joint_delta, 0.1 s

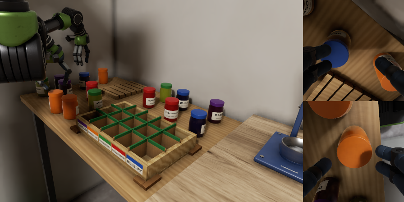R joints -71 -3 108 -38 -92 -111, 270 113 120, 0 0 -100, -100 8 0, 56, tips 0 -37 146, 12 36 146, -12 36 147. L joints 12 2 107 -14 -71 -160, 517 345 143, 0 1 -100, 84 54 0, 56, tips 0 37 145, 12 -36 146, -12 -36 147. Torso joints 785. Base. Camera -22 -689 380, 67 63 -38, 70 -71 5

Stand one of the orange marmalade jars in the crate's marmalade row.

R499498497500503503502t500498500i500502500m500502500 L500500500500500500501t500500500i500500500m500499500 B500500500
